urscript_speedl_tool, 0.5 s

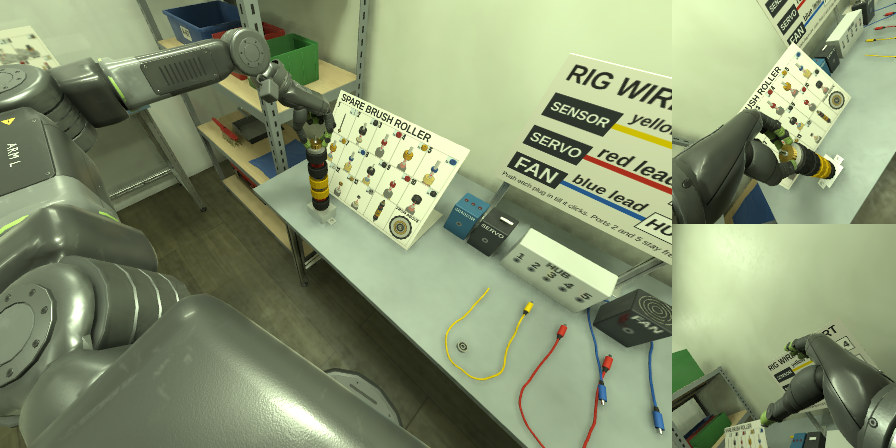R 473 182 127, -52 0 85, 79 -39 48, 96, tips 15 -12 123, 21 106 124, 4 106 125, -13 107 122, -28 104 102. L -47 354 529, 4 100 1, -94 4 -33, 23, tips 15 -26 124, 24 -64 126, 5 -63 124, -9 -40 62, -21 -40 56. Base. Head 31 52. Camera 620, 0 79 62, 100 0 0

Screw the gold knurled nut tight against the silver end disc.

speedl(in_tool([-0.001, 0.001, 0.001, 0.00, 0.00, 0.00]), a=5) # right
rq_move(0) # right
set_thumb([0.000, 0.000, 0.000]) # right
set_index([0.000, 0.000, 0.000]) # right
set_middle([0.000, 0.000, 0.000]) # right
set_ring([0.000, 0.000, 0.000]) # right
set_little([0.000, 0.000, 0.000]) # right
speedl(in_tool([-0.002, -0.002, 0.002, 0.01, 0.05, 0.93]), a=5) # left
rq_move(245) # left
set_thumb([0.005, -0.021, -0.016]) # left
set_index([-0.001, 0.013, -0.008]) # left
set_middle([0.000, 0.012, -0.007]) # left
set_ring([0.000, -0.001, -0.008]) # left
set_little([-0.002, -0.003, -0.005]) # left
set_base([0.000, 0.000, 0.000])
set_head([0.00, 0.00])
